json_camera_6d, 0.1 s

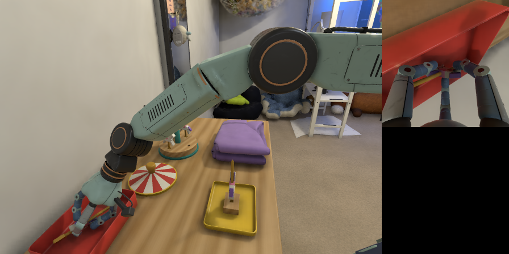R -269 243 525, -52 84 14, -73 -35 -59, 35, tips 0 -26 147, 22 13 146, -22 13 146. Base. Camera 464, -7 -90 -43
{"arm": {"position": [-0.269, 0.243, 0.525], "rotation": [0.450, 0.412, -0.792, -0.725, -0.349, -0.593], "gripper": 0.035, "thumb": [0.000, -0.026, 0.147], "index": [0.022, 0.013, 0.146], "middle": [-0.022, 0.013, 0.146]}, "base": [0.000, 0.000, 0.000]}

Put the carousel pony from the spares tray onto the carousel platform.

{"arm": {"position": [-0.269, 0.243, 0.525], "rotation": [0.449, 0.412, -0.792, -0.725, -0.349, -0.593], "gripper": 0.037, "thumb": [0.000, -0.027, 0.147], "index": [0.024, 0.014, 0.147], "middle": [-0.022, 0.013, 0.147]}, "base": [0.000, 0.000, 0.000]}
